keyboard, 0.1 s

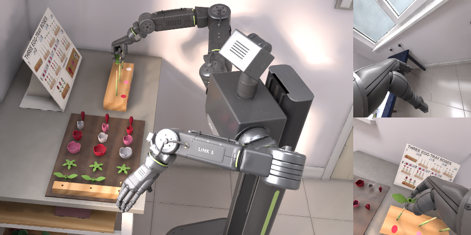R -133 1170 1706, -8 94 -33, -97 0 24, 3, tips 13 28 104, 13 48 105, 6 38 53, -8 36 47, -18 35 43. L -12 1049 878, 0 100 0, 80 0 60, 81, tips 13 10 103, 18 -89 104, 3 -90 105, -11 -90 102, -24 -88 86. Base. Camera 1402, 6 65 76, 100 -10 0

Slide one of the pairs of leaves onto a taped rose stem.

R> f3 e2 x3
